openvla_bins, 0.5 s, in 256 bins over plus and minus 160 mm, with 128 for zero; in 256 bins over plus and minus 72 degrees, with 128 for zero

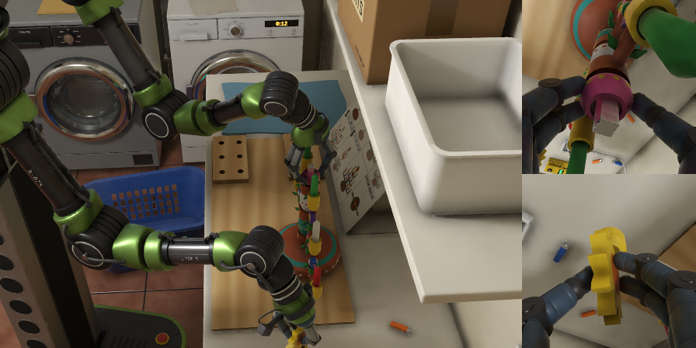R 75 323 1242, 12 67 73, -71 -46 54, 11, tips 0 -15 146, 12 11 146, -12 14 146. L 117 0 1439, 6 83 55, 92 -26 29, 34, tips 0 25 145, 12 -27 146, -12 -25 146. Base. Camera 1233, 0 -75 -66

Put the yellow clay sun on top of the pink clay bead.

124 62 141 128 118 119 0 128 128 128 128 128 128 128 128 128 128 128 128 128 128 128 93 128 143 131 128 114 131 128 114 130 128 128 128
